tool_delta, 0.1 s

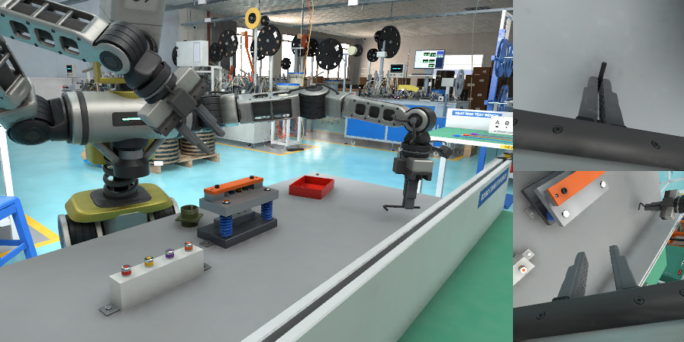R -80 111 689, 59 71 39, 59 -71 39, 30. L 386 301 926, -2 100 -2, -1 -2 -100, 5. Base. Camera 1143, 1 24 97, 100 -2 0

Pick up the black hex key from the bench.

R500500500 L476510464494491492495 B500500500
